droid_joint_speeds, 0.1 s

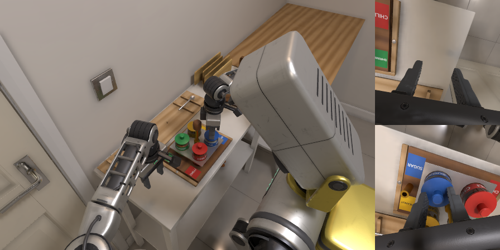R joints 98 48 -91 117 -84 93 -142, 384 -172 105, 1 -1 -100, -51 86 -1, 32. L joints 97 34 -87 104 97 -95 71, 422 108 123, 0 -1 -100, -1 100 -1, 50. Torso joints 368. Base. Camera 92 358 777, 42 -55 -72, -80 -59 -2

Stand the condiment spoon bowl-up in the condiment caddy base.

[0.02, 0.00, 0.01, 0.00, 0.02, 0.02, 0.00, 0.71, 0.00, 0.00, 0.00, 0.00, 0.00, 0.00, 0.00, 0.54, 0.001, 0.000, 0.000, 0.00]
